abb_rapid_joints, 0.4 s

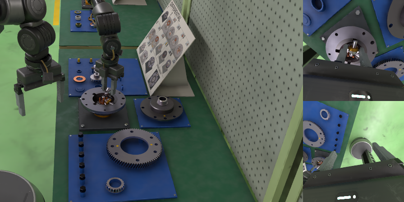R joints 139 50 -131 126 -72 23 -155, 420 -360 311, 0 0 -100, -73 -69 0, 110. L joints 94 6 -115 78 -67 8 40, 565 82 101, 0 0 -100, 83 -55 0, 35. Torso joints 783. Base. Camera 707 -1318 987, 2 83 -55, 100 3 9
T_ROB_R: MoveAbsJ [138.8,49.8,-131.0,125.9,-72.0,23.1,-154.7], vmax, fine, tool0;
T_ROB_R: g_MoveTo 110.0;
T_ROB_L: MoveAbsJ [93.7,5.7,-114.8,78.0,-66.8,8.4,39.7], vmax, fine, tool0;
T_ROB_L: g_MoveTo 35.0;
Set_torso [783.2];
Set_base [0.0,0.0,0.0];

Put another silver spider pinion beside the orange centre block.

T_ROB_R: MoveAbsJ [139.4,49.6,-130.9,125.7,-72.3,23.8,-154.9], vmax, fine, tool0;
T_ROB_L: MoveAbsJ [93.6,5.6,-115.3,78.0,-66.2,8.4,39.7], vmax, fine, tool0;
T_ROB_L: g_MoveTo 31.0;
Set_torso [779.1];
Set_base [0.2,0.0,0.0];
